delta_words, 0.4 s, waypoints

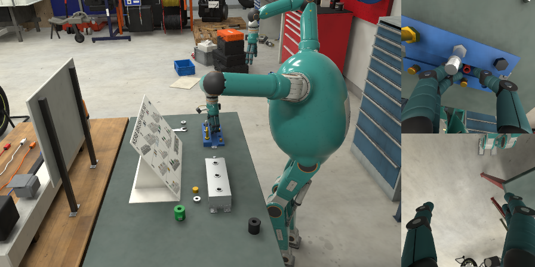R 279 572 1890, 0 100 0, -39 0 -92, 126, tips 0 -75 146, 12 74 147, -12 74 147. L 32 800 1468, 0 100 0, -30 0 95, 19, tips 0 18 145, 12 -18 147, -12 -18 147. Base. Camera 830, -2 49 87, 100 4 0

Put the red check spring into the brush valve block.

R left 1 L left 4 down 1 tipaway 0 close 6t500497501i500505500m500505500 B500500500
